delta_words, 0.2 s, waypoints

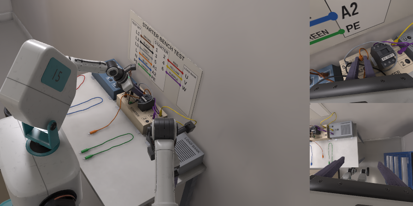R 115 904 669, 10 96 26, 39 20 -90, 128. L 51 1215 1355, 62 76 19, 30 0 -95, 19. Base. Camera 1309, 7 68 73, 100 -10 0

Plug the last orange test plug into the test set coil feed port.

R right 0 tipaway 0 L left 6 up 23 near 2 tipright 1 B500500500
